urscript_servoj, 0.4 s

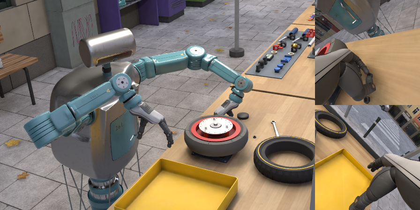R joints 151 66 -105 127 92 -84 61, 447 -262 266, 0 0 -100, 100 0 0, 96, tips 15 -12 123, 21 106 124, 4 106 125. L joints 106 52 -112 74 133 -87 -116, 482 325 8, 0 0 -100, 64 77 0, 2, tips 18 -34 106, 18 -57 108, 7 -44 67. Torso joints 220. Base. Camera 1081 -1378 1020, -43 79 -44, 89 45 -8
servoj([2.6369, 1.1449, -1.8316, 2.2135, 1.6031, -1.4669, 1.0608]) # right
rq_move(0) # right
set_thumb([0.015, -0.012, 0.123]) # right
set_index([0.021, 0.106, 0.124]) # right
set_middle([0.004, 0.106, 0.125]) # right
servoj([1.8528, 0.9057, -1.9627, 1.2895, 2.3208, -1.5247, -2.0258]) # left
rq_move(251) # left
set_thumb([0.018, -0.034, 0.106]) # left
set_index([0.018, -0.057, 0.108]) # left
set_middle([0.007, -0.044, 0.067]) # left
set_torso([0.220])
set_base([0.000, 0.000, 0.0000])

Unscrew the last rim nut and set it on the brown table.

servoj([2.6364, 1.1437, -1.8318, 2.2123, 1.6030, -1.4666, 1.0607]) # right
servoj([1.8254, 0.9004, -1.9589, 1.2800, 2.3127, -1.5072, -2.0384]) # left
rq_move(255) # left
set_thumb([0.018, -0.036, 0.105]) # left
set_index([0.018, -0.055, 0.107]) # left
set_base([0.000, 0.000, -0.0001])
